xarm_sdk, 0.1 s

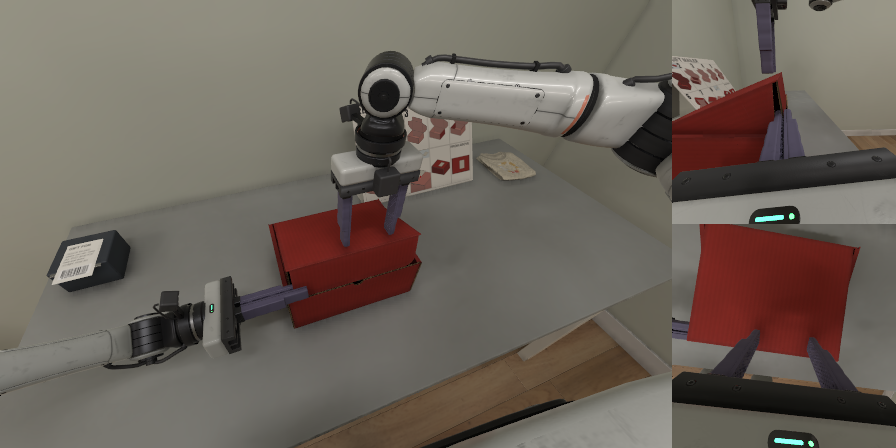R 460 -174 212, 0 1 -100, 6 -100 -1, 80. L 418 -31 135, 6 -100 0, -99 -6 13, 2. Base. Head -16 46. Camera 147 -22 586, 67 -19 -72, -28 -96 0
right.set_servo_cartesian([460.1, -174.0, 211.5, -179.7, 0.1, 3.2])
right.set_gripper_position(530)
left.set_servo_cartesian([417.9, -31.0, 135.3, 90.7, -82.8, 2.6])
left.set_gripper_position(12)
base.move(0.0, 0.0, 0.0)
head.move(-16.0, 45.9)

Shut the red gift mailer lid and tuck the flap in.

right.set_servo_cartesian([460.5, -173.4, 205.7, -179.6, 0.1, 3.3])
left.set_servo_cartesian([417.9, -31.1, 134.3, 90.6, -83.3, 2.7])
left.set_gripper_position(3)
base.move(-0.1, 0.0, 0.0)
